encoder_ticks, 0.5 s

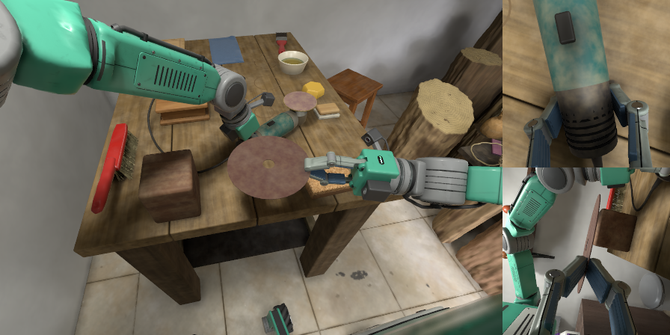R joints 1 80 146 138 18 -17 -51, 347 -200 144, 41 91 0, 0 0 -100, 1. L joints 106 -17 45 65 -45 -34 -6, 553 -157 20, 16 -34 -93, -91 -42 0, 49. Torso joints 248. Camera 117 -26 467, 62 -18 -77, -28 -96 0
2065,2961,3707,3620,2251,1857,1469,1,3255,1860,2555,2783,1533,1659,1982,49,248

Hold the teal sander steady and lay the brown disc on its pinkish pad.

2179,3091,3574,3505,2453,1710,1351,0,3252,1862,2558,2780,1530,1655,1977,39,248
